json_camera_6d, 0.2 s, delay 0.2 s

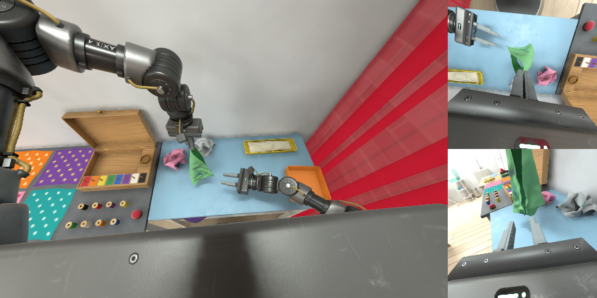R 4 144 722, -94 -5 33, 23 -82 53, 30. L -127 -12 578, 4 62 78, -100 -4 8, 2. Base. Head -5 57. Camera 839, 0 -54 -84
{"right": {"position": [0.004, 0.144, 0.722], "rotation": [-0.242, -0.575, -0.782, 0.232, -0.817, 0.529], "gripper": 0.030}, "left": {"position": [-0.127, -0.012, 0.578], "rotation": [-0.078, 0.782, -0.618, -0.996, -0.039, 0.077], "gripper": 0.002}, "base": [0.000, 0.000, 0.000], "head": [-0.086, 0.995]}

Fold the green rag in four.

{"right": {"position": [0.004, 0.144, 0.722], "rotation": [-0.243, -0.575, -0.781, 0.233, -0.816, 0.528], "gripper": 0.030}, "left": {"position": [-0.131, -0.012, 0.579], "rotation": [-0.076, 0.774, -0.629, -0.982, 0.050, 0.180], "gripper": 0.000}, "base": [0.000, 0.000, 0.000], "head": [-0.083, 0.996]}
